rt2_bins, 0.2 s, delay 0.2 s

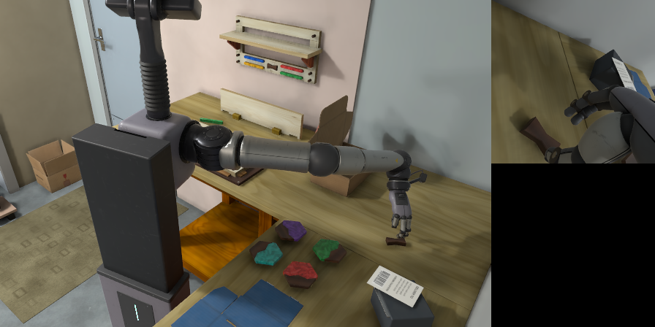R 272 -662 939, 0 0 -100, -93 -37 0, 40, tips 12 13 105, 20 66 105, 5 65 105, -8 34 55. Base. Camera -745 -623 1728, 77 35 -53, 42 -91 1

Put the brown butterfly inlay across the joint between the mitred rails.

0 128 128 122 128 128 128 162 128 128 128 128 128 128 128 128 128 128 128 128 128 128 128
